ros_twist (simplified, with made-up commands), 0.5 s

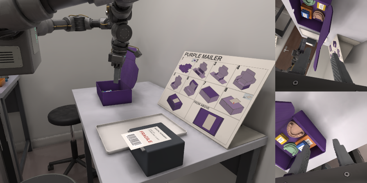R 456 -123 148, -6 19 -98, -46 -88 -14, 50. L 590 190 242, -15 -81 -57, 98 -7 -16, 44. Base. Camera 221 -893 330, 39 87 -29, 92 -40 0

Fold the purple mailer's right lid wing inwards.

right_twist: {linear: {x: 0.053, y: -0.108, z: 0.007}, angular: {x: 0.30, y: 0.34, z: -0.53}}
right_gripper: {position: 0.050}
left_twist: {linear: {x: -0.007, y: -0.041, z: -0.027}, angular: {x: 0.00, y: 0.00, z: 0.00}}
left_gripper: {position: 0.035}
cmd_vel: {linear: {x: 0.000, y: 0.000}, angular: {z: 0.000}}
